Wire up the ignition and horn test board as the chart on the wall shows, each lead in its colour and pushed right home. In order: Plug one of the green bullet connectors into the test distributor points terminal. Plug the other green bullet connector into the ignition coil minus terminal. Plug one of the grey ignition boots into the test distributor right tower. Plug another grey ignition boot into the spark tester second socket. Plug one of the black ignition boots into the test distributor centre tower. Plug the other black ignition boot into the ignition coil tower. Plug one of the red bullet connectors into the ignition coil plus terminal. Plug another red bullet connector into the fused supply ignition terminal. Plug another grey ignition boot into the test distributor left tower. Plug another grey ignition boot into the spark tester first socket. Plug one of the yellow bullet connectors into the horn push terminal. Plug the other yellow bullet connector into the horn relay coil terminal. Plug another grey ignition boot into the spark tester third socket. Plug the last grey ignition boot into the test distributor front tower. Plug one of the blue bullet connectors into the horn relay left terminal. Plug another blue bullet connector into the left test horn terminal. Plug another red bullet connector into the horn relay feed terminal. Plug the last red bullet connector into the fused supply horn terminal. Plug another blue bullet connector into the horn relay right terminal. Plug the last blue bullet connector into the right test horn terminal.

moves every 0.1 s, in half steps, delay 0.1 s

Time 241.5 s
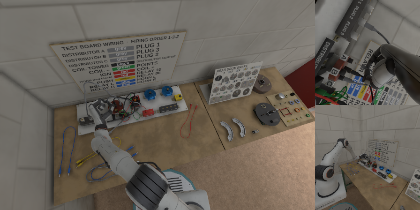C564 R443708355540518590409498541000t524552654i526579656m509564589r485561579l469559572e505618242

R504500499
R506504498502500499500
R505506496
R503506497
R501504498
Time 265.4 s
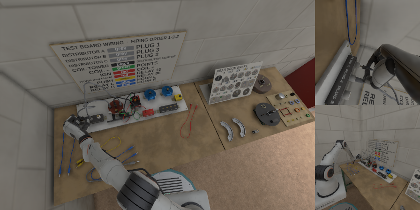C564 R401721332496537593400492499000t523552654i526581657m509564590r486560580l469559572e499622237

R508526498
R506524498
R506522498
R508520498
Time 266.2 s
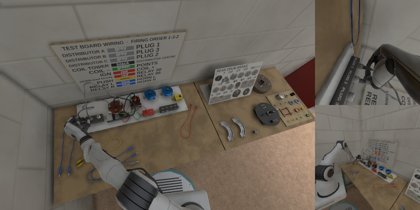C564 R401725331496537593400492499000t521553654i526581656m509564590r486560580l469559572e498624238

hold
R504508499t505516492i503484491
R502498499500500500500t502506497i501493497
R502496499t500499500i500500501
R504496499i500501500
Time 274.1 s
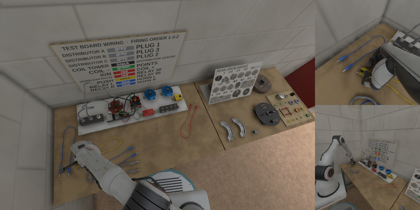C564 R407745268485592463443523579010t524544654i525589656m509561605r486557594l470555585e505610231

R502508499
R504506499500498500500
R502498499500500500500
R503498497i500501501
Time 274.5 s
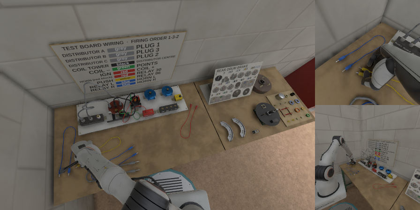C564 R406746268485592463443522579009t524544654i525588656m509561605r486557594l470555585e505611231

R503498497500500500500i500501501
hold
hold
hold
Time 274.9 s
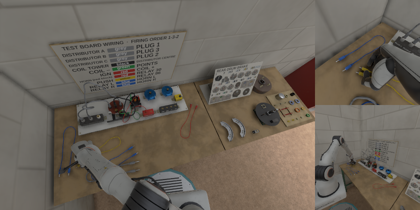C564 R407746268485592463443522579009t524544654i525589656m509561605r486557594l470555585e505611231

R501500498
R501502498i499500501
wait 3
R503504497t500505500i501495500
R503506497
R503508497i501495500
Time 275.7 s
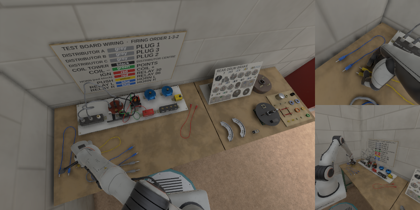C564 R406746268484592463443522579007t524545654i525587657m509561605r486557594l470555585e505611231

R503508497t500502501i500496501
R503508497t500502501i500496501
Rt500502501i500496501
Rt500499500i500496500
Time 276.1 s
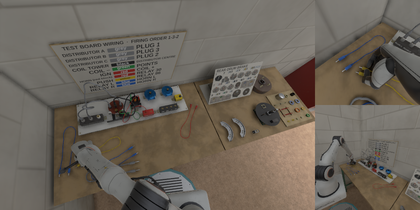C564 R406747268484592463443522579000t525550654i526580656m509561605r486557594l470555585e504611231

Ri500496500
Rt500503499i500498499l500500499
Rt500505498m500501497r500500497l500501497
Rt500506498i500498499m500500496r500500496
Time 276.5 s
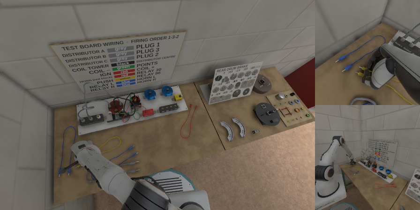C564 R406747269484592463443522579000t525550654i526577656m509561605r486557594l470555585e504611231

R505506496t500506498i500497499m500500495r500500496l501501497
Ri501496498m500500496r500501496l501501497
Rt501507498i501495498m500500496l500501497
Rt501507497m500500496r500501497l500501497
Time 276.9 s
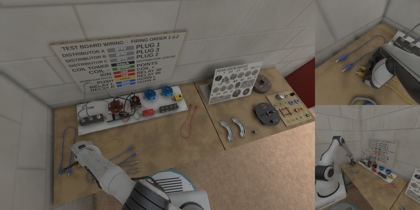C564 R406747268484592464443522579000t525551655i526577656m509562600r486557589l470557580e504611231

Rt501508497i501494497r500501497l500500497
Ri501493497m500501497r500501497
Rt501509496i501493496r499501497l500500498
R503502497
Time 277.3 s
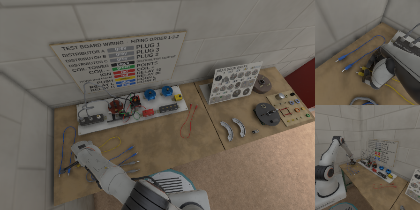C564 R406747268484592463443522579000t525551655i526577656m509562596r486559585l469557577e504611231

R503496497t501510496i502492496m500500498r500501498l500501498
R503492503500500500500
R499488513503498503500t501511495i502491495m500501497r500501498l501501498
R496488522509496508500t500506497i500494497m500501497r499501497
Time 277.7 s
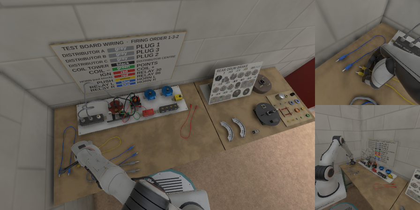C564 R407746268485592463443522579000t525552655i527578657m510563593r486560582l469558575e505611231

R495490524513498509500t500505497i500495497m500501497l500501498
R498494513510500505500t500506497i500494497r500501498
Rt501508496i502493496
Rt500507497i501494497
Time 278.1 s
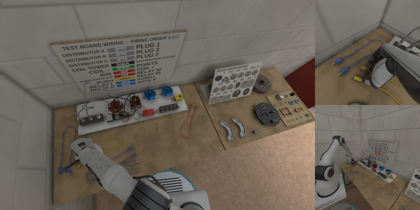C564 R405745273481593469441514579000t525552655i526578657m510564590r485560580l469559572e505610232

R502498499t501505497i501495497
hold
hold
R502498501502500499500t500506498
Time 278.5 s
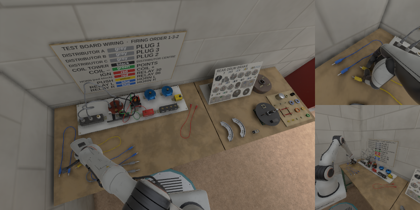C564 R405745273481593470441514580000t525551655i526578657m510564589r486561580l469559572e505610232

R500498506509500504500
R498498507512498505500
R501498504t501506497i501494497
Ri501495497
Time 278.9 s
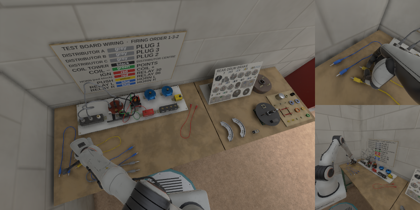C564 R404745274479594474440509580000t525552655i526578657m510564589r486561579l469559572e505610231

hold
hold
Rt500504498i500497498
Rt500501500i500499500
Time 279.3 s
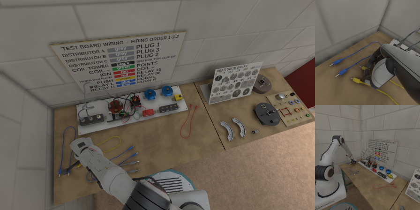C564 R404745275479595475440508580000t525552655i526578656m510564589r486561579l469559572e505610231

Rt500499500i500501500
Rt500498500i500502500
Rt500497500i500502500
Rt500496500i499504500m500499502r500499501l500499501
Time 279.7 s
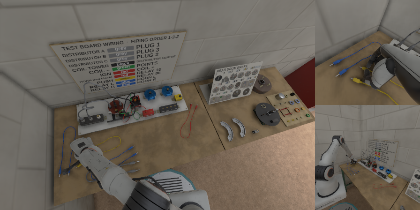C564 R404745275479595475440508580000t525551655i526579657m510564589r486561579l469559572e505610231

Ri499506500m500499507r500500505l501498505
Rm499499508r500498505l501498504
Rm499500509r500496506l501498507
Rm500500504r500498508l500499505
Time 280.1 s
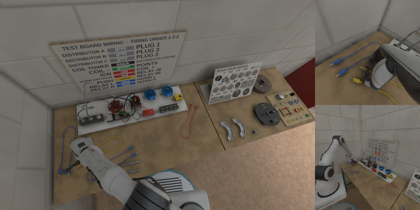C564 R404745275479595475440508580005t525547655i525585657m509563596r486560584l469557576e505610231

Rm500500503r500499506l500500504
R502500499m500500503r500501505l501500502
R502502499r500500503l501500502
R502504499m500500503l501500502
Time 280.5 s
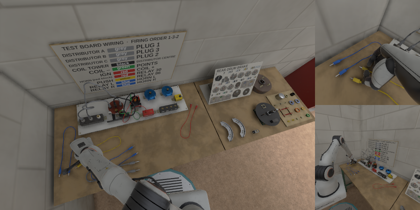C564 R404745275479595475440508580006t525547655i525586657m509562601r486557592l469556582e505610231

R504504499m500500503l500500502
R504504499l500499502
R504504499m500500502
R502506499500500500500
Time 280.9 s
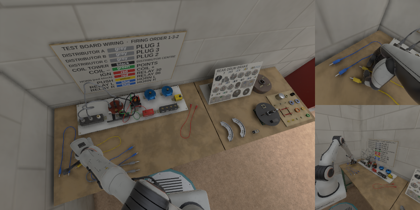C564 R404746275479595475440508580006t525547655i525586657m509562604r486557594l469556584e504611231

R502506499l501500500
hold
R503502497
hold
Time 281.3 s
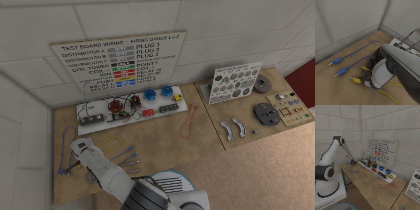C564 R404747275480595475440508580006t525547655i525586656m509562605r486557594l470556585e504612231

hold
R504498499
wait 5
Rt500505500i501495500
hold
Ri501495500
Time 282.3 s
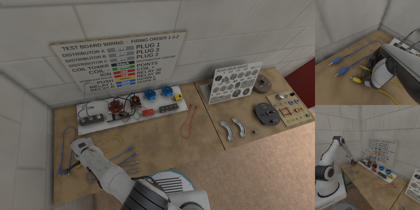C564 R404747275480595475440508580004t525548655i525585657m509562605r486557594l470556585e504612231

Rt500503500i500495500
Rt500503500i500495500
Rt500500499i500499499
Rt501504497i501495497m500500497r500500497l500500497
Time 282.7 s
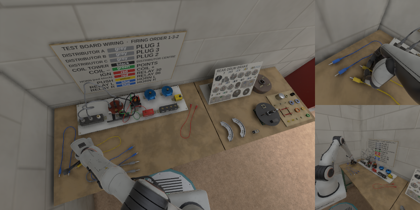C564 R404747275480595475440508580000t524552655i526579657m509562605r486557594l470556585e504612231

Rt501503497i501496497m500499495r500500496l500500496
Rt500504498r500500496
Ri500497499m500500496r500501496l501501497
Rt500505499i500496499m500501496l500501497
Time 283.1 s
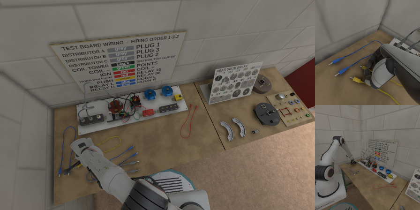C564 R404747275480595475440508580000t525552654i527578656m509561601r486557590l470556581e504612231

Rt500506498r499501497
Ri501495498m500500497r499501497l500501498
Rt501507497i501493497
Rt501508497m500500497r500501498l501501498
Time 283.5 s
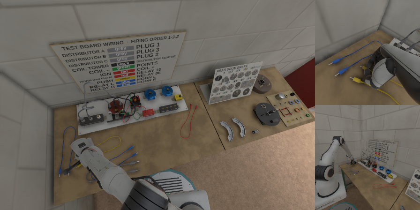C564 R404747275480595475440508580000t525553654i526578656m509562597r486558586l469557578e504612231

R504500499t501507497i501494497m500501496r500501497l501501497
Rt500506498i501495498m500500496r500501496
Rt500507497i501494497m500501497l500501497
Rt501508496i502493496m500501497r500502497
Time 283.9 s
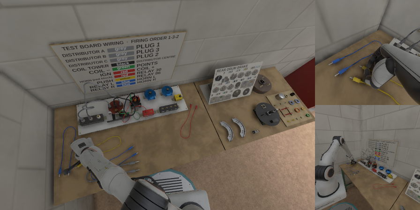C564 R404747275480595475440508580000t525553655i526578656m509563592r486559582l469559575e504612231

Rt501509496i502492496
R502498499t501511495i502490495
R502484499t501510496i501491496l500500499
R501462498501500502500t501508496i501492496r499501499
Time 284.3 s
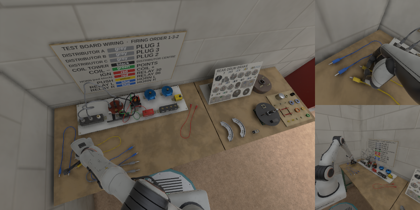C564 R404747275480595475440508580000t525553655i527578656m509564589r486561580l469559573e504612231

R499424498501498502500t501507496i501493496
R499394496500494500500t500505497i500495497m500501499
R499376496499492498500t501507497i501494497
R498372492499490496500t501508496i502493496
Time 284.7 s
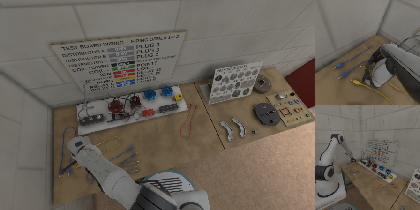C564 R404733274479594475439507579000t525553655i526578657m509564589r485561579l468559572e510604228

R497370490499486496500t501509496i502492496
R499372490499486498500t501511495i501491495
R499370490498486499500t501512494i501490494
R501370489498486499500i502489494
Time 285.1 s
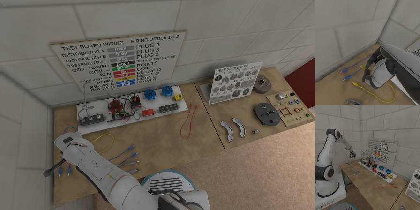C564 R404706273482595474433508574000t525553655i527578657m509565589r485561579l468559572e519594223

R503370489498486501500
R504370486498486501500
R504370486499486502500
R506372486499486502500
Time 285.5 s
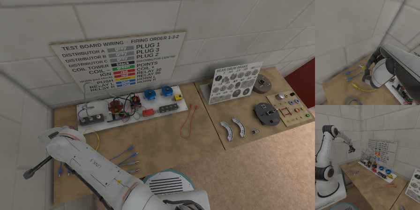C564 R404679270485595472426508567000t525553655i527578657m509565589r485561579l468559572e527589219

R508372485499486502500
R510372485501486502500
R510372485501486504500
R512370484500488506500
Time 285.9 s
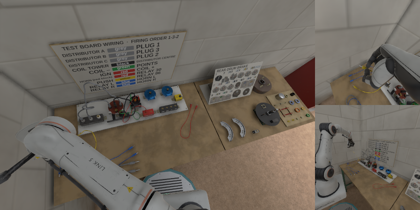C564 R405652267485595471420506560000t525553655i527578657m509565589r485561579l468559572e532585216

R514372484500488506500
R515374481500486506500
R516386483500488506500
R516402489499492504500
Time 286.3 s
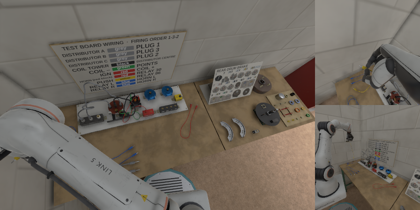C564 R408625264484594471415502552000t525553655i527578657m509565589r485561579l468559572e535584215

R515420494499494502500
R516432498
R517438501
R520438503
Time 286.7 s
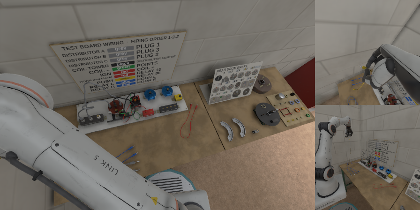C564 R411607262483594470413499549000t525553655i527578657m509565589r485561579l468559572e534585216

R527444507499502498500
R537450512498504499500
R547466518498506499500
R556480519497510497500
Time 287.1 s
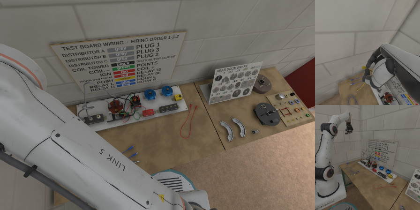C564 R416595264482594470414500551000t525553655i527578657m509565589r485561579l468559572e533586219

R559490518497512497500t501509496i501492496
R559494518497512497500i501491495
R540498509t501511495i501490494
R518498503t501512494i502489493
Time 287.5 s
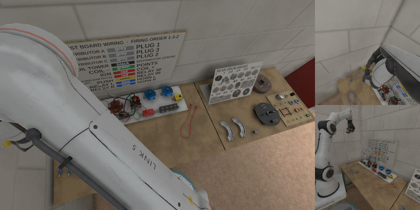C564 R428593269481593469418503558000t525553655i526578657m509565589r485561579l468559572e540583216

R501500498501500498500
Rt501509496i502492496
Rt501505497i501495497
hold
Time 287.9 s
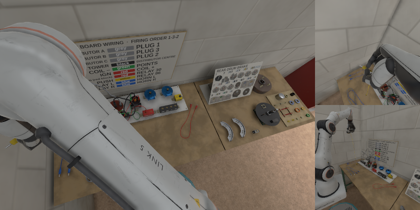C564 R429593269482594470419503559000t525553655i526578657m509565589r485561579l468559572e541582216

hold
R504496499
hold
hold
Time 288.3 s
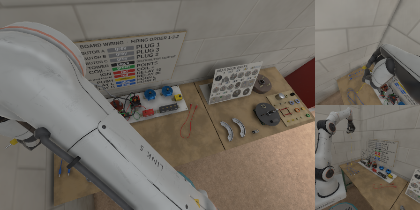C564 R429593269482594470419503558000t525553654i526578657m509565588r485561579l468559572e541582216

hold
R549500513498510499500
R599502526497520497500
R625496531498524499500t500507498i501494497
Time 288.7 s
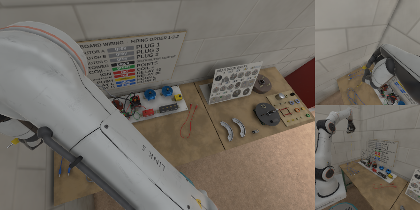C564 R432593271482594469421505561000t525553654i526578657m509565589r485561579l468559572e543581215

R625494531499526498500t501508497i502493496
R625498531501528498500t501509496i502491495
R625500531501528496500t501510495i502490494
R627502528501528496500t501511495i502489494
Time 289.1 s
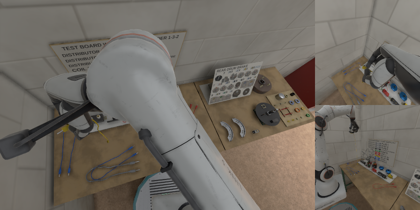C564 R459593278476593472434505575000t525553655i527578657m509565589r485561579l468559572e560577203

R627504528501528496500t501512494
R628504526501528498500
R627504524503528497500i501488493
R627506522503528497500
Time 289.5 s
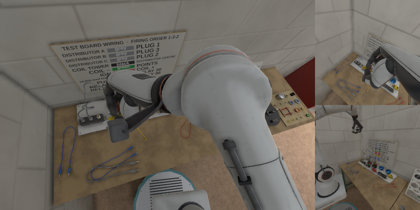C564 R485594285471593478451506587000t525553655i527578657m509565589r485561579l468559572e568577190

R628508519503530497500
R628508519503532497500
R624506521503530497500
R609504519503526495500
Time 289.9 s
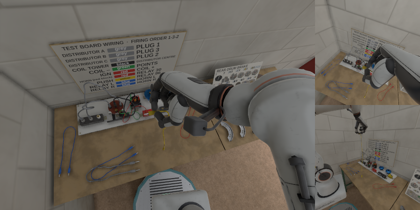C564 R512596290466593487472503596000t525553655i526578657m509565588r485561579l468559572e570579177

R592502517503524495500
R579506513503520495500
R568510512503518497500
R555524511503514497500
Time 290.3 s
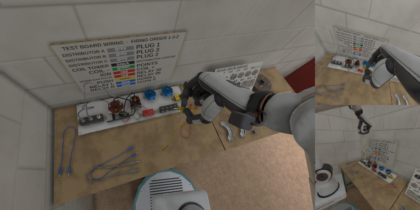C564 R532597294464593495489502599000t525553655i526578657m509565588r485561579l468559572e566580171

R543538513501510498500
R527548513501508498500
R510554514499504498500
R488552518496496499500
